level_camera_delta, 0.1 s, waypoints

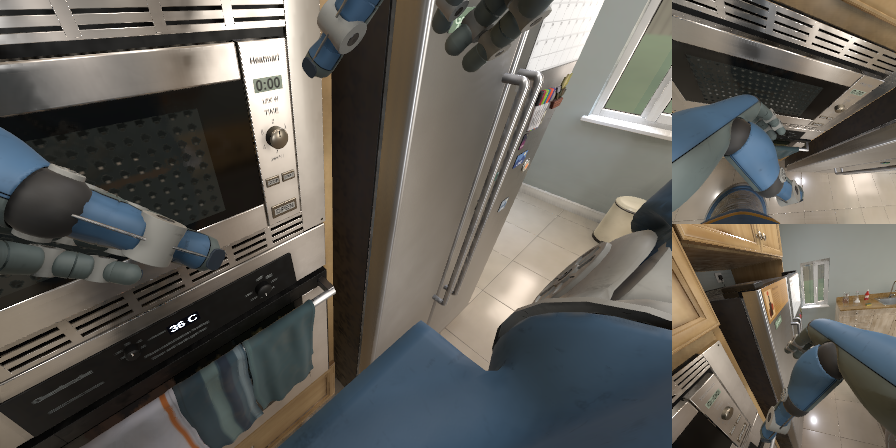R 62 33 349, -35 75 56, 78 -9 62, 154, tips 26 -17 196, 37 167 199, 7 168 200, -22 168 194. L -160 176 204, 65 68 34, 70 -37 -61, 120, tips 26 -2 198, 37 -148 200, 7 -148 199, -22 -149 194. Camera 1622, 0 62 79, 100 0 0

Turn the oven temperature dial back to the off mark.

R500470500500500500500 L501470500500500500501t500500500i500500500m500500500r500500500
